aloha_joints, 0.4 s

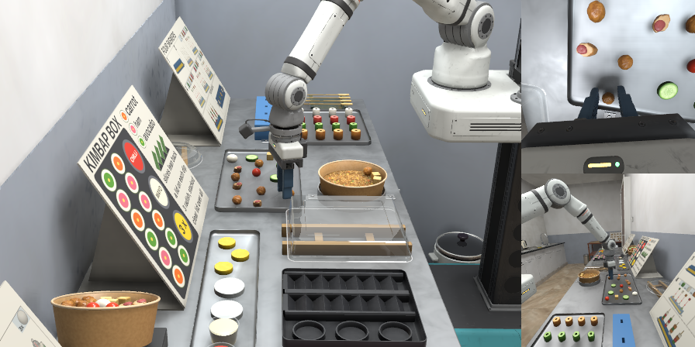R joints -41 56 82 1 41 25, 531 432 25, 0 1 -100, 26 -97 -1, 30. Torso joints 539. Base. Camera 558 1808 664, 2 -92 -40, -100 -2 0
[-0.722, 0.973, 1.439, 0.022, 0.712, 0.445, 0.27, 0.539, 0.000, 0.000, 0.000]

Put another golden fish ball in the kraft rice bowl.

[-0.722, 0.974, 1.438, 0.020, 0.713, 0.447, 0.15, 0.539, 0.000, 0.000, 0.000]
